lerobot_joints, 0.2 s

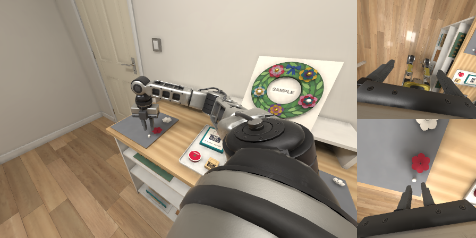R joints 60 60 -53 90 75 -100 84, 465 -373 73, 0 0 -100, -87 -50 0, 24. L joints 150 22 -120 83 -36 97 -130, 390 106 395, 0 0 -100, 0 -100 0, 110. Torso joints 376. Base. Head -56 35. Camera 89 -73 446, 46 -68 -57, -83 -56 0
{"right_j1.pos": 59.8, "right_j2.pos": 59.9, "right_j3.pos": -53.1, "right_j4.pos": 90.1, "right_j5.pos": 75.2, "right_j6.pos": -99.8, "right_j7.pos": 84.4, "right_grip.pos": 22, "left_j1.pos": 150.4, "left_j2.pos": 21.7, "left_j3.pos": -119.5, "left_j4.pos": 83.4, "left_j5.pos": -36.4, "left_j6.pos": 97.3, "left_j7.pos": -129.9, "left_grip.pos": 100, "t1.pos": 375.6, "forward.pos": 0.0, "left.pos": 0.0, "turn_left.pos": 0.0, "pan.pos": -56.0, "tilt.pos": 35.1}

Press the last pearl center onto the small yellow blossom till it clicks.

{"right_j1.pos": 57.8, "right_j2.pos": 58.9, "right_j3.pos": -53.9, "right_j4.pos": 88.4, "right_j5.pos": 73.8, "right_j6.pos": -97.1, "right_j7.pos": 83.1, "right_grip.pos": 22, "left_j1.pos": 150.4, "left_j2.pos": 21.7, "left_j3.pos": -119.5, "left_j4.pos": 83.4, "left_j5.pos": -36.4, "left_j6.pos": 97.3, "left_j7.pos": -129.9, "left_grip.pos": 100, "t1.pos": 375.6, "forward.pos": 0.0, "left.pos": 0.0, "turn_left.pos": 0.0, "pan.pos": -55.9, "tilt.pos": 35.1}
